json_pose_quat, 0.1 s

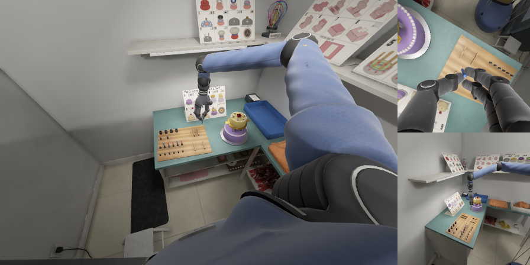R 776 -421 271, -10 10 -99, -16 98 11, 0, tips 0 -10 176, 15 10 178, -15 7 177. Base. Camera 129 -47 906, 60 -32 -73, -48 -88 0
{"arm": {"position": [0.776, -0.421, 0.271], "rotation": [0.047, 0.081, -0.994, -0.053], "gripper": 0.000, "thumb": [0.000, -0.010, 0.176], "index": [0.015, 0.010, 0.178], "middle": [-0.015, 0.007, 0.177]}, "base": [0.000, 0.000, 0.000]}

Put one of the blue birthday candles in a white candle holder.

{"arm": {"position": [0.758, -0.487, 0.286], "rotation": [0.051, 0.080, -0.994, -0.051], "thumb": [0.000, -0.007, 0.175], "index": [0.015, 0.005, 0.177]}}
